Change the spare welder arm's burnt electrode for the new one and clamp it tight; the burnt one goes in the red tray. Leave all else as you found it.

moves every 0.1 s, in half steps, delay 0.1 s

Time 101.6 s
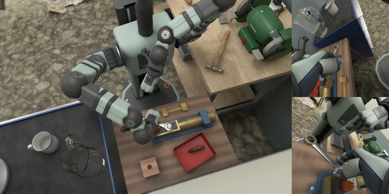C566 R493714319500600504537496593014t513526605i520551606m506552605r492536547e432646331 L491700350513598517557479579000t528434579i524410604m505466554r492468549e556624397

L436512426498462501500
L441512432498464501500
L457522454498476501500
L480532474498486501500
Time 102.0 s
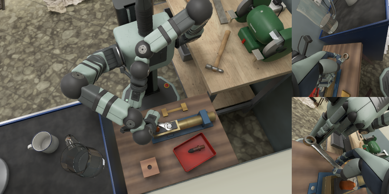C566 R493714318500600505537496593014t513526605i520551606m506552605r492536547e432646331 L476703334507598520533479592000t528434579i524410604m505466554r492468549e536628387

L494538492
L500538500
L502524504
hold
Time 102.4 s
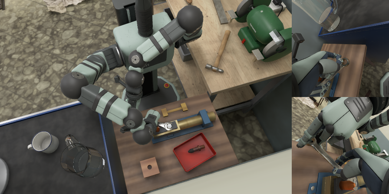C566 R494714319500600505537496593014t513526605i520551606m506552605r492536547e432646331 L473711330506598520527480594000t528434579i524410604m505466554r492468549e531632383

hold
hold
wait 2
Rt500510497m499496499 L506498504
hold
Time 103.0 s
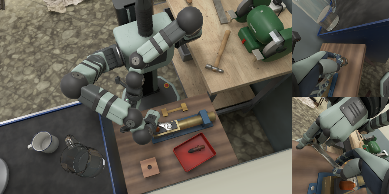C566 R493714318500600504537496593014t513526605i520551606m506552605r492536547e432646331 L473712330506598520527480594000t528434579i524410604m505466554r492468549e531632382

hold
L502500504
hold
L502500505
R505498506500502500500 L507498521
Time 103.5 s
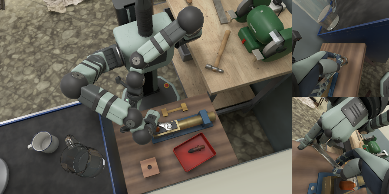C566 R493714318500600505537496593014t512526604i520552606m505552606r492536547e432646331 L474712330506598520527480594000t528434579i524410604m505466554r492468549e531632382

R508496512497504499500 L514498542
R510496517497512499500e477516493 L520498550500504500500
R513496523497524499500 L524498553500508500500i500498499
R514498522499530498500 L529500549500514500500i500498498
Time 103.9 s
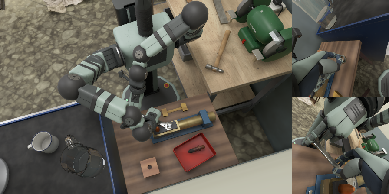C566 R495714321501600503543496590014t513526604i520553606m505552606r492536547e429647330 L477712339506598519529480594000t528434579i524409603m505466554r492468549e535630385

R514498522499534498500 L531500545500520500500i500498498
R516498521500534500500 L537500543502524499500i501498498
R518498520500534500500 L541498543502524499500i501498497
R520498520500534500500t498509498i499493498 L544498539500524500500
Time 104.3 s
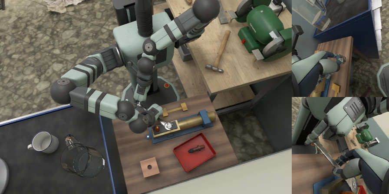C566 R497714325502600503564497577014t513526604i520553606m505552606r492536547e420653329 L484712348509598518543480588000t528434579i524408603m505466554r492468549e544627389

R520498520499534498500 L543498537500524500500i500499497
R522498519499534498500 L545500532500524500500i500500498
R523498518500534500500 L549500531501524502500i500500498e566508510
R524498515500534500500 L554500526503524501500i500502499e568512509
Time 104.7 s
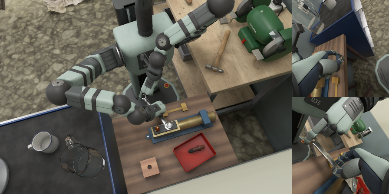C566 R501714329503600502581497558014t512525605i520551606m505551606r492536547e415656329 L493712355512598516558480579000t528434579i525405599m505466554r492468549e557626393

R526498514500534500500 L555498524502524499500e564514515
R525498513500534500500 L554498522500524500500i499503502
R525498511499534498500t499511497i500496499e503506497 L556498516500524500500i499503502
R526500510499534498500 L559500513500524500500i499504503
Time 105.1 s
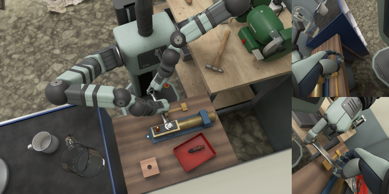C566 R505714331503600501593497536014t512525605i520551606m505551606r492536547e414656330 L504712360515598514571480567000t528434579i525404598m505466554r492468549e571629397

R527500507500534500500 L558500511500524500500
R527498507500534500500 L559498509500522500500i499505503
R527498506499532498500 L557498505499522498500i499506503
R520498504499520498500 L538500502499514498500
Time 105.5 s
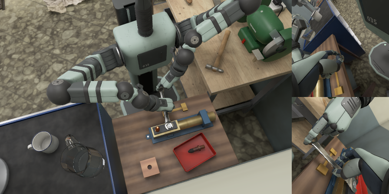C566 R511714333504600500600496509014t512525605i520551606m505551606r492536547e417654329 L518712361517598511583480552000t528434579i525403599m505466554r492468549e586636404

R510498502500508500500 Li499507503
Li499507503
L501500502500500500500i499507504
hold
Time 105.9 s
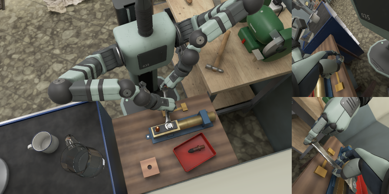C566 R512714333504600501600496505014t512525605i520551606m505551606r492536547e418653329 L520712361518598510584480550000t528434579i525404600m505466554r492468549e588636405

R505498502498500501500 L505500502i499508504
R512498503498512501500 L524500500500508500500i498510504
R521500502500526500500 L547500496502518499500i498509503
R529500500500532500500 L560500493502524499500i498508503
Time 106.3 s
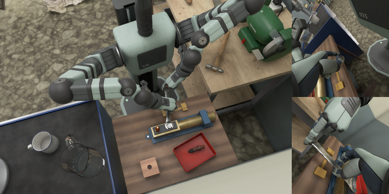C566 R513714333504600500600496498014t512525605i520551606m505551606r492536547e419653329 L522712361518598509587480546000t528434579i525405601m505466554r492468549e589637406

R528500498498534501500 L563500489500524500500i498508503
R527498497498534501500 L560500486499524498500i499509503
R526498495500534500500 L557500481499524498500
R525500493500534500500 L557500476499524498500
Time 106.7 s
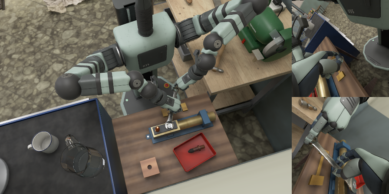C566 R519714332503600499596497473014t512525605i520551606m505551606r492536547e427648330 L535712358519598506594480528000t528434579i524405601m505466554r492468549e595642409

R526500490497534499500 L557500472500522500500i498510503
R526500490497534499500 L558500467500522500500i498511504
R524500489500532500500e547486507 L553500467499522498500i497512504
R516500491500522500500 L535500475499514498500i497513504
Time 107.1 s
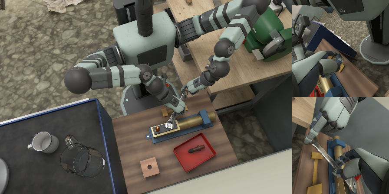C566 R524714331503600498587496450014t512524605i520551606m505551605r492536547e436642333 L546712352519598502597480511000t528434579i525404601m505466554r492468549e597644409

L517500488i497515504
Li497515504
Li497515504
Rt500509497i499497499m501498499 Li497515504
Rt500503499i500499500m500499500 Li497516504
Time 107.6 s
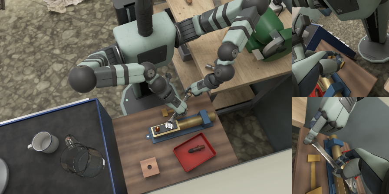C566 R525714330504600498583496444014t512524605i520550606m505551605r492536547e440641334 L549712350520598501598480507000t528434579i525406601m505466554r492468549e596643407

Rt500499500i500501500m499500500
Rm499501500 Li496516504
Rt499500500i500501500m500501500
Rt500499500i500501500m500502500
Rt500498500i500503500m500503500
Rt500496500i500504500m500504500 Li497516505
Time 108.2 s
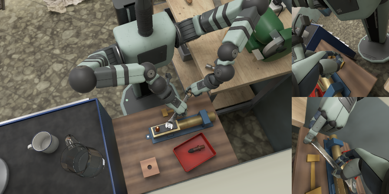C566 R525714329503600498583496445018t512522605i520552606m505553606r492536547e440641333 L549712350520598501598480506000t528434579i524406601m505466554r492468549e596643407

Rt500498500i500504500r500499501 L505500498499498498500i497517505
Rt500501500r500499504
Rt500503500r500498505
R502502504m501500500r500499505
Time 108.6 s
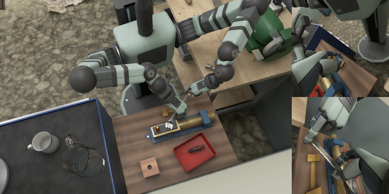C566 R525714329503600498583496445023t512520605i520556606m505556606r492535550e440641333 L548712350520598501598480506000t528434579i525407602m505466554r492468549e596643407

R502504504t500504499i500497499m501498499r500499505 Li496518504
Rt500507499i500493499m500494499
Ri500494500r500500502
Rt501500500i500498500m500498500
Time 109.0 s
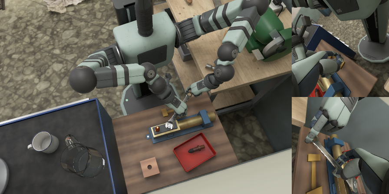C566 R525715330503600498583496445015t512525605i520552605m505553605r492533555e441641333 L548712350520598501598480506000t528434579i524408602m505466554r492468549e596643407

Rt501504498i499500499r500500499
Rt501507498i499498499m500499499r500500497
hold
Rt500507499m500497499r500500497
Ri500497499
Rr500500498 Li497516504
Rt500507498i499496499r500500498
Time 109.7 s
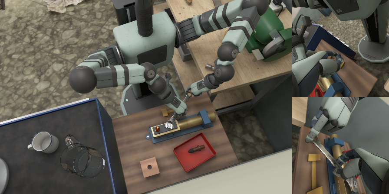C566 R525715330503600498583496445013t513526604i520552605m505552605r492534551e441641333 L548712350520598501598480506000t528434579i524408602m505466554r492468549e596643407

Rr500500498
Rr500501498
hold
R505498502
hold
Ri500498499r500501499
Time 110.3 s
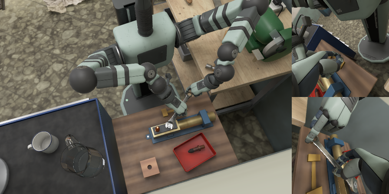C566 R525715330503600498583496445013t512526604i519551605m505551605r492535549e441641333 L548712350520598501598480506000t528434579i524408602m505466554r492468549e596643407

hold
Li498515504
R506498499500506500500 L514500492499502498500
R515496493500518500500 L530500478499510498500
R516496493500520500500 L534500474499512498500e490498478
R511498495500512500500 L523502483499508498500
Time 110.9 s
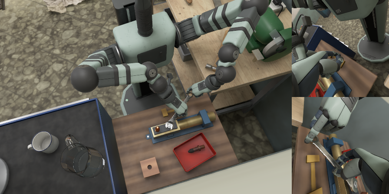C566 R526715329503600498580496440013t512526604i520551605m505551605r492536548e443640334 L550712348520598501598480502000t528434579i525408602m505466554r492468549e595643406

L512500492
R503496501 Li496516504
hold
R508498499498506501500 L513500490499500498500
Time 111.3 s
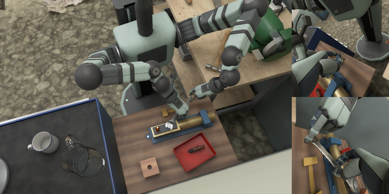C566 R527715328503600498576496436013t512525604i520551605m505551605r492536548e446640335 L553712346520598500598480498000t528434579i525407602m505466554r492468549e594643404

R514498492498518501500 L525500473499510498500
R515498489500522500500 L532502468499512498500i496516503
R512498492500514500500 L522502477499506498500
hold
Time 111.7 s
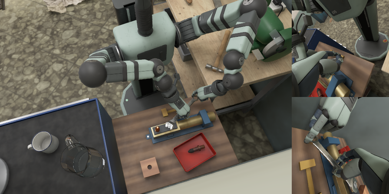C566 R528715327503600497570496428013t512525604i520551605m505551605r492536548e450639337 L556712343520598499598480491000t528434579i525408602m505466554r492468549e592642401

hold
R503496501i500499500
R505496498500506500500 L513500490i497516503
R511498491500518500500 L525500473497500499500
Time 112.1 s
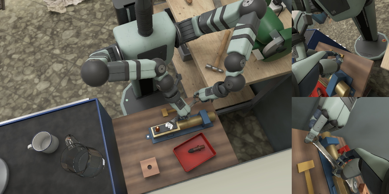C566 R529715327502600497568496427013t512525604i520551605m505551605r492536548e451638337 L556712342520598499598480490000t528434579i524409602m505466554r492468549e592642400

R514498487500522500500 L530500469i496515504
R511498491500514500500 L521500479
L510500489498498496500
Ri500498500
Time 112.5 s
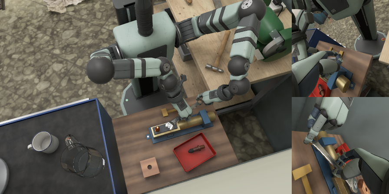C566 R530715325502600497559497419014t511524605i520551605m505550605r492536548e456637339 L560712338519598498597481489000t528434579i525407601m505466554r492468549e590642398

Rt502509498
R505498496500504500500 L511500486i495516504
R509498491500514500500 L524500471
R510498489500518500500 L526500466
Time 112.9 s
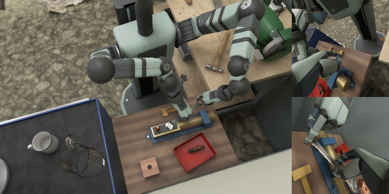C566 R530715325502600497558496419014t512524605i520550605m505551605r492536548e456637339 L560712337520598498597480488000t528434579i525407602m505466554r492468549e589641397

R507498492t502509498 L518500477
R504498498500504500500 Li494517505
hold
hold
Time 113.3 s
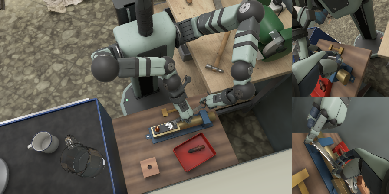C566 R531715323502600497551496414014t512524605i520550605m505551605r492536548e459637340 L563712334520598498597480488000t528434579i525407602m505466554r492468549e588641395

R506498493500510500500i499498499 L517500475
R509498487500520500500 L526500460i494516504
R508498490500516500500t502509498 L521502464i493516504
R505498496
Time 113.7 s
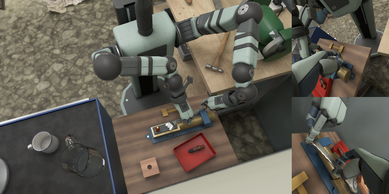C566 R532715322502600497544496411014t512525605i519551605m505551605r492536548e462637342 L565712331520598498597480488000t528434579i527406602m505466554r492468549e586641392

Li491519505
R503498497 Li489520506
L509500485i489521505
R502498499500498500500 L511500480i488522505
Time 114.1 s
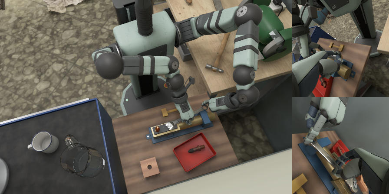C566 R532714322502600497542496409014t511524605i519550605m505551605r492536548e463637342 L566712330520598499597480487000t528434579i528404600m505466554r492468549e585642391

R502498499500496500500 L513500475i489523506
Rm500499499 L513498476i489524506
L512500479i487524506
L511500480i486525506
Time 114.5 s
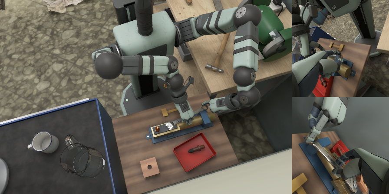C566 R532714322502600496544496410014t512525605i519551605m505552605r492536548e462637342 L566712329520598499597480486000t528434579i531403599m505466554r492468549e584642390

Li485525506
L510500482i485528507
L501500497i485529506
R504500498 L492500512i484530506
R501500502500494500500 L486500522i486529505
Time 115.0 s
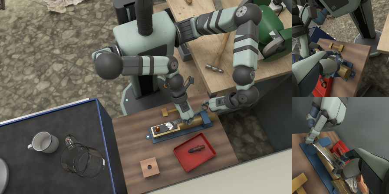C566 R532714322502600497544496410014t512525605i519551605m505551604r492536548e462637342 L565712331520598498597480487000t528434579i526407601m505466554r492468549e585641390

R499498507500488500500m500499500 L484500527i490526503e523504527
R499498507500490500500 L482500532i493522502
L480494533
Ri500497499 L485474524i499508500
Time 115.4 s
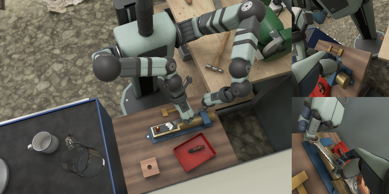C566 R532715323502600497549496413013t512525605i519551605m505551605r492536548e460637341 L561712337520598498597480489000t528434579i513431605m505466554r492468549e590642397

R499496503 L490454511i504489500
L497446503500496500500i508480499
L502448499499492503500i508481498
L509450496499484503500i506489498
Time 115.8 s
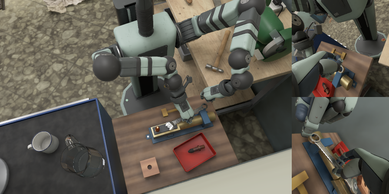C566 R532714323502600497549496413013t512526605i520551605m505551605r492536548e460637341 L560703339520598498598480491000t528434579i518419605m505466554r492468549e589639401

L516448493498476505500i505492497
L518448492498472505500i503494498
L518454492498474505500
L511472495499484503500
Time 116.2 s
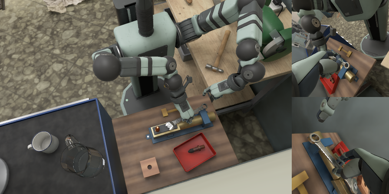C566 R532714323502600497549496413012t512526605i520551605m505551605r492536548e460637341 L564692338517599500598483509000t528434579i524409602m505466554r492468549e588637405

L502490499
hold
hold
hold
hold
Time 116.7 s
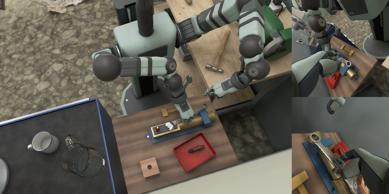C566 R532714323502600497549496413012t512526605i520551605m505551605r492536548e460637341 L565690337516599500598484514000t528434579i524408602m505466554r492468549e588637406

L496500502
L494500501
hold
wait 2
R502498504
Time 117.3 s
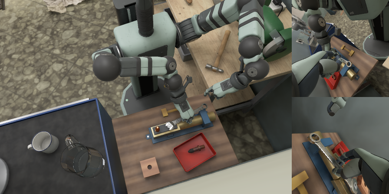C566 R532714323502600497549496413012t512526605i520551605m505551605r492536548e460637341 L564690337516599500598484513000t528434579i524408602m505466554r492468549e588637406

R505498506
R510498513
R514496516i500497499m500497499
R516494517e520504504
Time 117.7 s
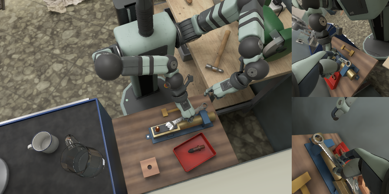C566 R534714325502600497549496413008t513529604i519550605m505551604r492536548e462637342 L564690337516599500598484513000t528434579i524408602m505466554r492468549e588637406

R515494519
R508496514
hold
Rt500502500i499498500
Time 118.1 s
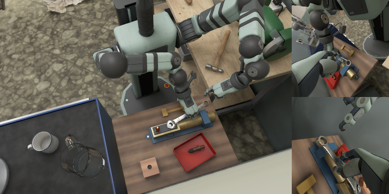C566 R537714327502600497549496413004t514532603i520549604m505548604r492536548e465637343 L564690337516599500598484513000t528434579i524408602m505466554r492468549e588637406

hold
Ri500497499m500499500
hold
R496498502t499503499
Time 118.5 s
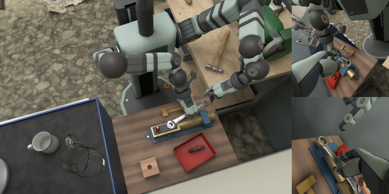C566 R537714327502600497549496413004t513531604i520548604m505548604r492536548e465637343 L564690337516599500598484513000t528434579i524408602m505466554r492468549e588637406

R494498501m500499500r500500501
R494498501
Rt500503499
hold
